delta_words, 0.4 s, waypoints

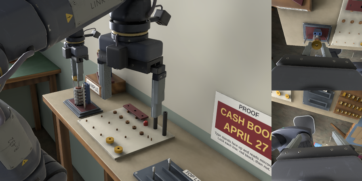R -10 267 555, 0 100 0, 78 0 -62, 110. L -214 443 1129, 0 100 0, 54 0 -84, 35. Camera 567, 0 41 91, 100 0 0

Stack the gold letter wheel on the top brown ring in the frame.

L down 24 close 34
